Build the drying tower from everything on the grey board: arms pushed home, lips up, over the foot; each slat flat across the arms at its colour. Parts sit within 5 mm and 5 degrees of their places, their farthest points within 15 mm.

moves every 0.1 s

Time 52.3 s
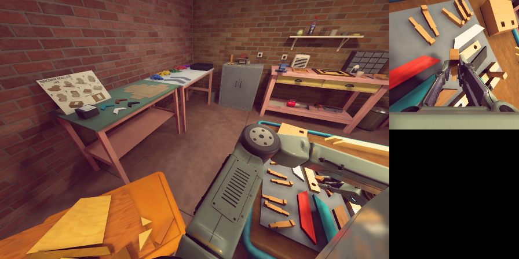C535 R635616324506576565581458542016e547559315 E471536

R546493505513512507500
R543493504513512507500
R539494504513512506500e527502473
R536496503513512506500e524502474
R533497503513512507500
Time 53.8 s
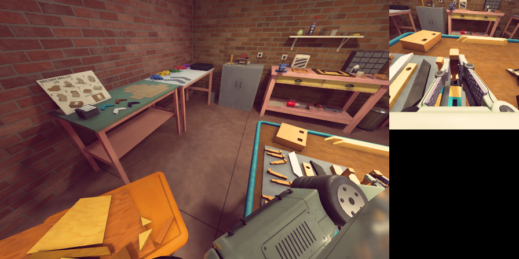C536 R682615327537528589593497463016e575570286 E471536

R505514499504504502500
R501505500
hold
hold
R500502501
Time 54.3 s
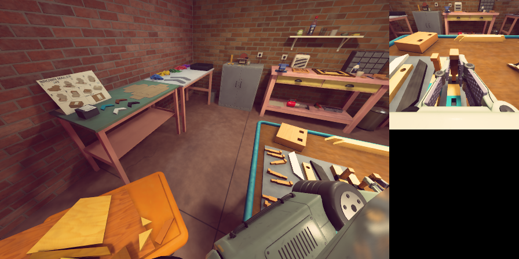C535 R684619327539526588591500459016e575573285 E471536

R499504501e500507503
R499507500499500500500e498509505
R499509501e499508503
R500511500498500500500e501507500
R500515500497500501500
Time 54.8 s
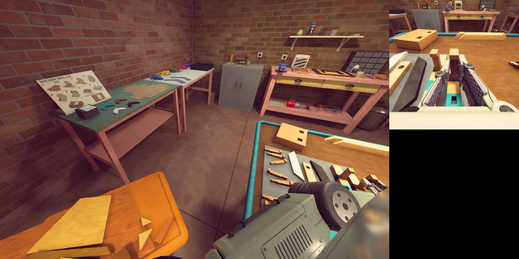C535 R684621328539526588591500459016e575576286 E471536

R500519500
R500521499
R500516499
R500514500
R500514500
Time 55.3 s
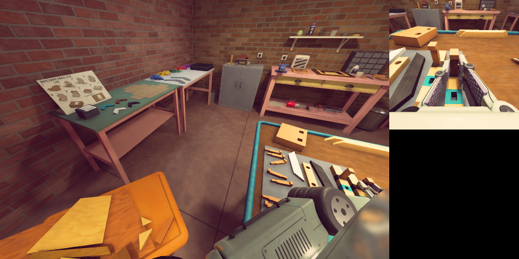C535 R684626328539526588591499460016e576580286 E471536

hold
hold
hold
R500506500499500501500
R500501500500500500510
R500500501500500500509
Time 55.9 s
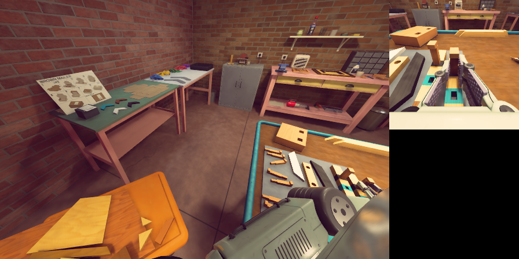C536 R684627327539526588591500459018e576580286 E471536

hold
hold
hold
hold
R493494485498500500500
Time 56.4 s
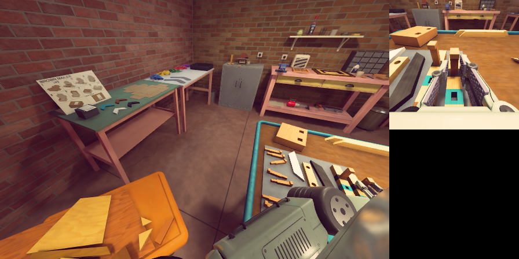C536 R684627328539526588591500459025e575580286 E471536

R486489470495500499500
R481492462490499497497e491476512
R478499459484499496500
R476502461482498496500
R472502466481497496500
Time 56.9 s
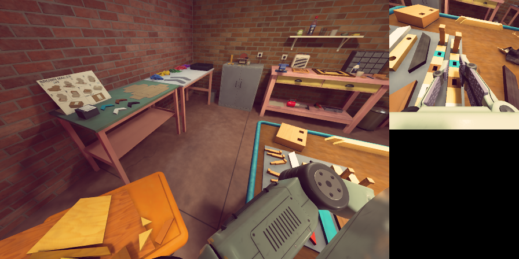C536 R672624306540545580591484463022e570570294 E471536

R467500478482496496500e481488524
R462497490482494496500e475488529
R457496499482493497500e469489533
R455496506483492497500e465492534
R453495512483491497500e459493535
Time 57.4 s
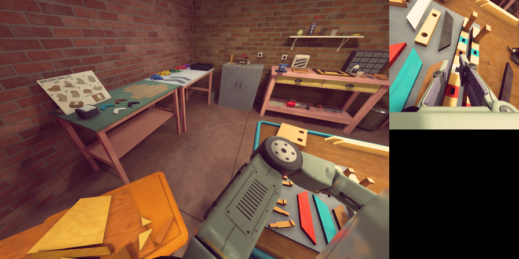C536 R650623304537565566593467481022e555564310 E471536

R450493516483491497500
R450493519483491498500
R450493521484490498500
R450493523484490498500
R450493522484490499500e445502522
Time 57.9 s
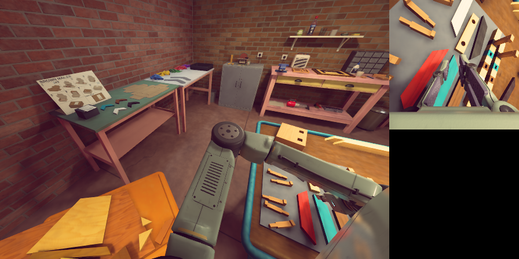C536 R622618314531581549591460508022e527564327 E471536

R453494520484489499500e447503517
R454494519484488498500e447508514
R457496516484488498500e452511510
R461497512485488499500e459509506
R465498508485488499500
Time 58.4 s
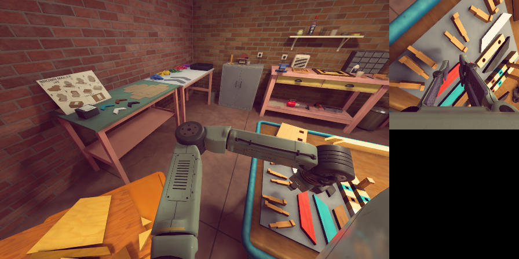C536 R601616322526591532586463536022e500568333 E471536

R470500505485488499500
R473501502485487499500
R477502498486487500500
R482504493486487500500
R487505490486487500500
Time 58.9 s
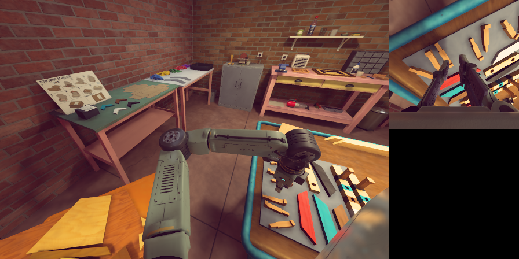C535 R587617322523597512573475564022e487575334 E471536

R490506487487487501500
R492507485487487501500e495509501
R493509485487486500500e492510500
R493512486488487500500
R494518488489489500500
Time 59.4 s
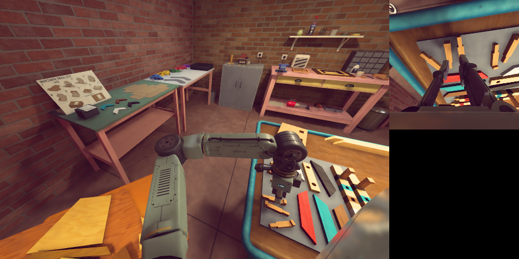C536 R582622314522597492552495585022e482582334 E471536

R496521491492492500500
R498514495496496500500
hold
R500500500
hold
R500501500
R499508500
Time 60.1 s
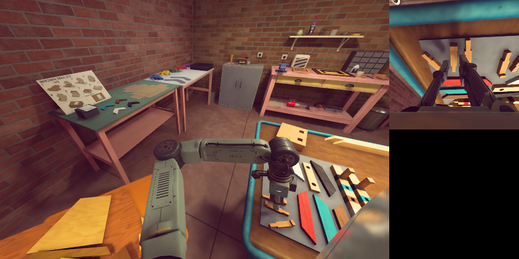C536 R581627312523597488548500588022e480587333 E471536

R499515499
R499517499
R499516499
R500509500
R500503500
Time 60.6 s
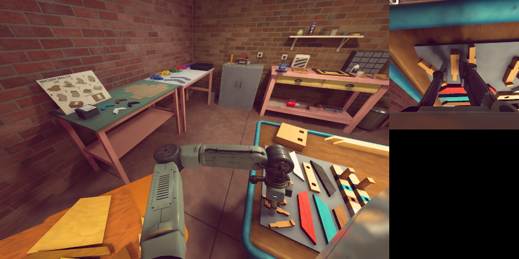C536 R581634311523597488548500588022e479592332 E471536

hold
R500500500499499500478
hold
R500500500500500500500
hold
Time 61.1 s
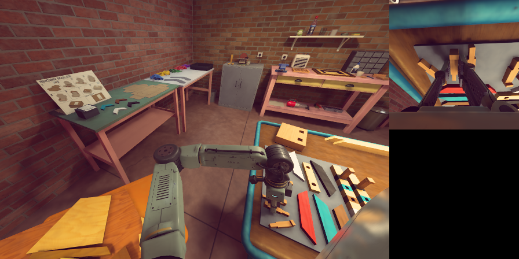C536 R581634311523597488547500588017e479592332 E471536

hold
hold
hold
hold
R499486497502502501500e503486502
R499473492505504502500
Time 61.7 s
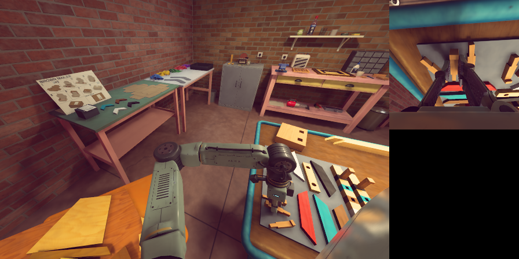C536 R581630310522597489549498587016e480590332 E471536

R498475486509507503500
R498485482512509504500
R499492481514510504500
R501495482515511505500
R507497487514511505500
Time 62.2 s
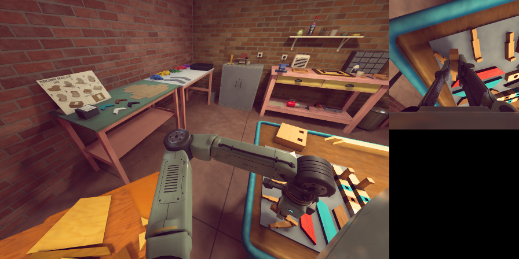C535 R581624301514598511564483574016e490576334 E471536

R514498494513510505500
R520498499514510505500
R524497502514510504500e537478494
R528496506515510504500e539478491
R531496509515510504500e539481489
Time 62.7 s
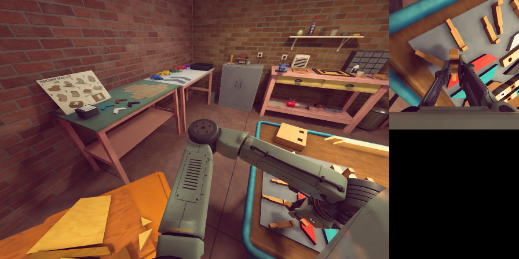C535 R594622302509593534579472555016e511565332 E471536

R534496511514510504500
R536495513515511504500
R538495515515511504500
R539496516514510504500e533489484
R539495516514510504500
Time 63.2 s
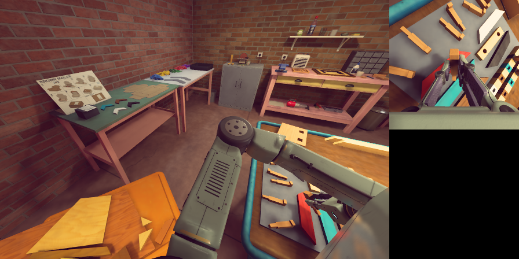C536 R614620310510582557590469530016e531558324 E471536

R539495516515511504500
R540495516515511504500
R539496515514510504500e526496482
R538495515514511504500e524496482
R537495514515511504500e522499483
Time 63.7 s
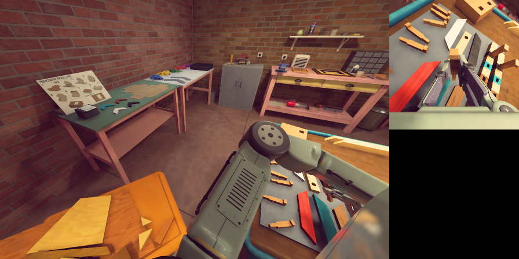C535 R635617319516565574596473503016e546555314 E471536

R536496513514511503500e521501484
R536496512514511504500
R534496510514511504500
R533496509514512504500
R531496508514512504500
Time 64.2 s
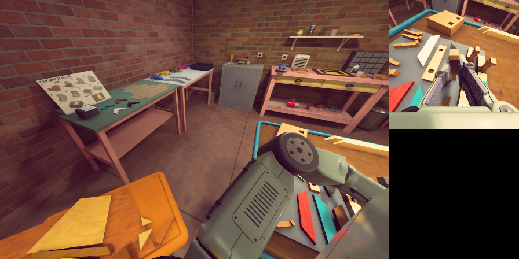C536 R654614324528545585596483477016e557557306 E471536

R530496506514512504500e513502487
R529498505514512505500
R527501505513511505500
R522511504511509503500
R515519503507506502500
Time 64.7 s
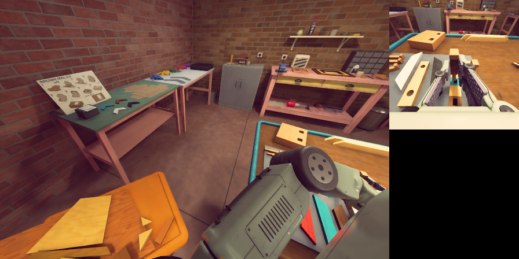C536 R669616327541527587591498458016e564561299 E471536

R507516501503503501500
hold
R499501500500501500500
hold
hold
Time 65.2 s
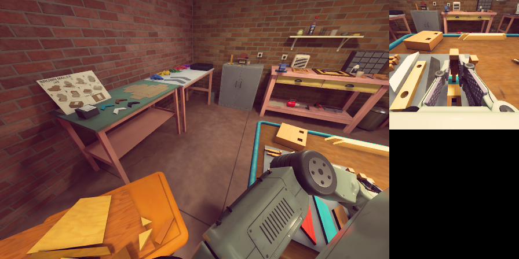C536 R670618327543526587590500456016e565564299 E471536

R500503500
R500506500
R500507500500499501500
R500508500499499501500
R500512500498500501500e502503498
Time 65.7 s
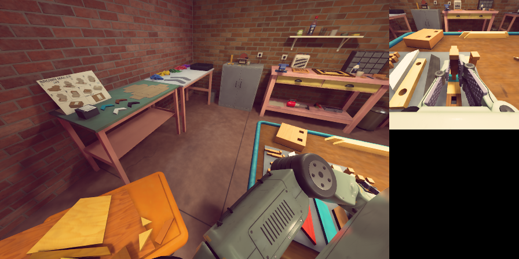C535 R670622327542527587590500457016e566566298 E471536

R500516500497501501500
R500520500
R500522500
R500515499
R500514500
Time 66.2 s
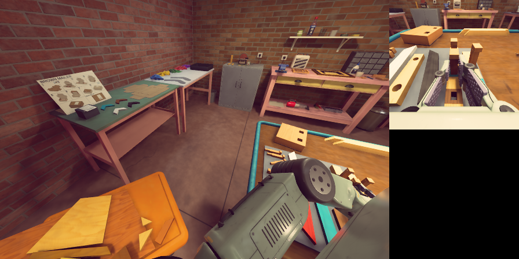C535 R670627327542527587590500456017e568569298 E471536

R500513500497500502500
hold
hold
R500505500499500501500
R500501501500500500510
R500501501500500500509
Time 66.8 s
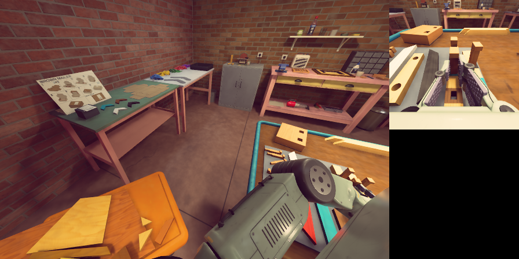C535 R670627327542527587590500457016e567569298 E471536

hold
R500499500
hold
hold
hold
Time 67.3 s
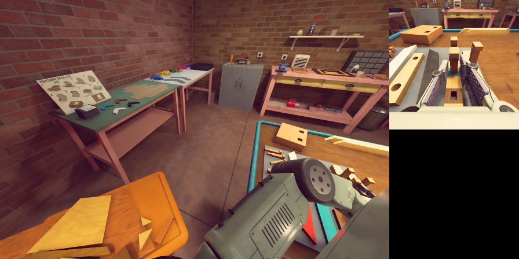C536 R670627327542527587590500457025e567569298 E471536

R495492486497498500500
R491485471494496499500e500485496
R493485466490494498500e503486492
R496488469486491497500
R492491480484489497500
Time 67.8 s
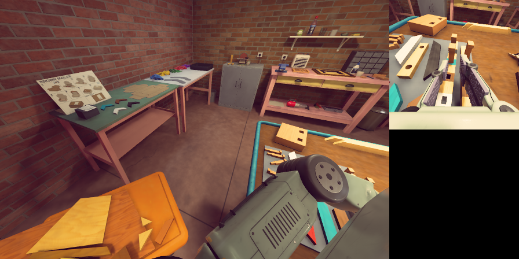C536 R666621313534541585594490468025e568564295 E471536

R485492492483489496500
R477493507483490496500
R471493516483491496500
R467494523484491496500e470488530
R464495527484490496500e465489531
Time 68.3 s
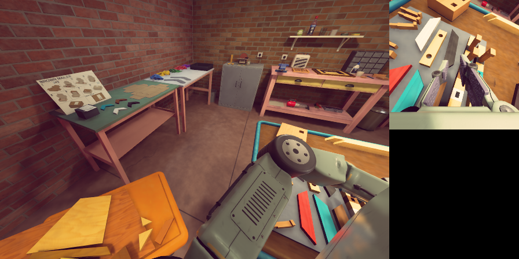C535 R652617319523564574596475491025e558560306 E471536

R461495531483490496500e458492534
R461495533483491496500e455496533
R460495536484491496500e452498531
R460496535484490496500e453501527
R463497531484490496500e457503522
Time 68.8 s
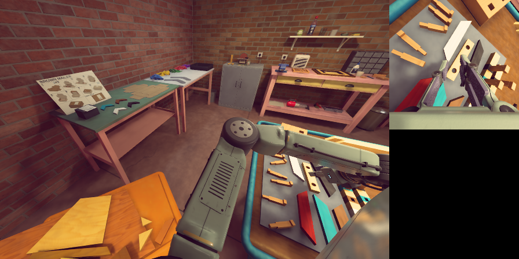C536 R632615336519580556594469514025e533558323 E471536

R466498528484490496500e460506518
R469499525484490496500e466507514
R471500523484489496500
R475500519485488496500
R477502515485488497500
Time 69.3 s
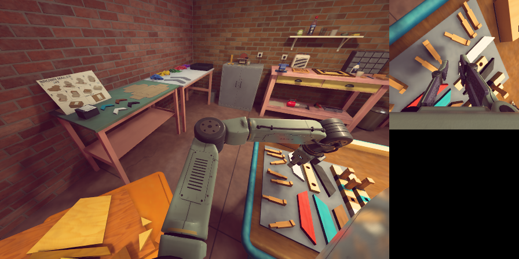C536 R615614349517593533585469542025e515562331 E471536

R481504512486488497500
R484505509486488497500
R487505505486488498500
R489507502486488498500e493510503
R492508499486487498500e494509502
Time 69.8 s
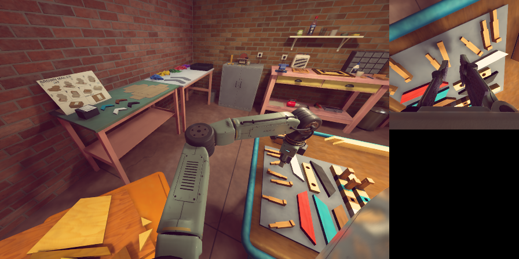C536 R606618353517598509569482570025e508569333 E471536

R493510498486487498500e495511502
R493511499486487497500
R493513499487488497500
R495518498488490498500
R496520499491492499500
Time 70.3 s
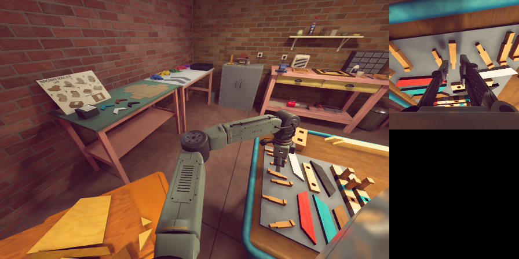C536 R603625352522597489551498586025e504577334 E471536

R498513500
R499504500499499500500
hold
R500500500
R500502500
R500508500
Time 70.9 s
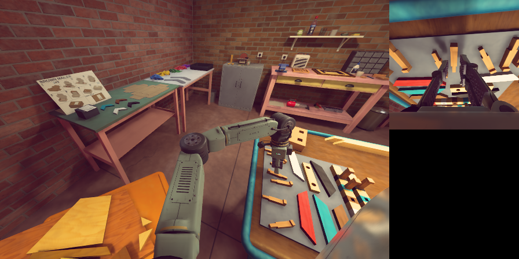C536 R602627352522597487549500587025e503580334 E471536

R500514500
R500517500500499500500e498507500
R500516500e498504500
R500509500
R500503499
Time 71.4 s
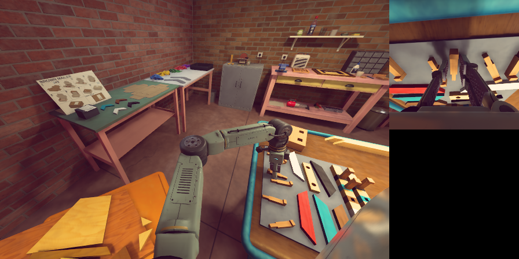C536 R603635352522597487549500587025e502583334 E471536

hold
R500501500500500500475
hold
hold
hold
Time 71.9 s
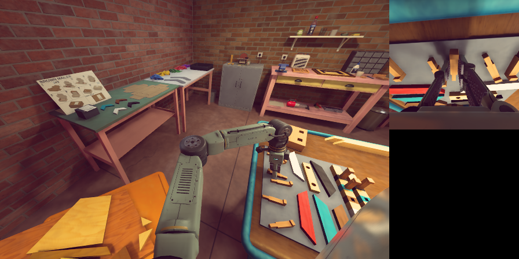C536 R603635352522597488549500587017e502583334 E471536

hold
hold
hold
hold
R503486498503502501500
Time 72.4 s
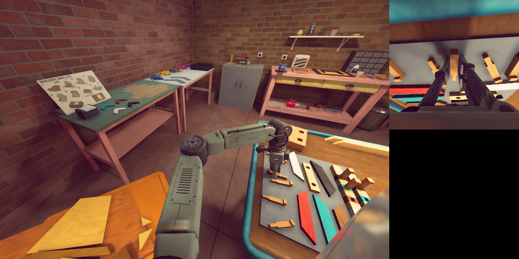C536 R602635352522597488549500587016e502583334 E471536

R506473496506505502500
R509474494511508503500
R510485494514510504500
R512491493515511504500
R512495492515511504500e515481496
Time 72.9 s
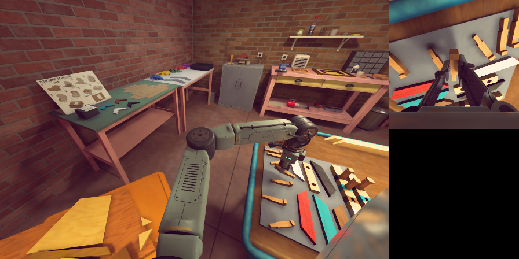C536 R608624348515599508564484576016e508574333 E471536

R513496492515511505500
R513497493515510505500
R515497491515510504500
R516497490516511504500
R518496489516511504500
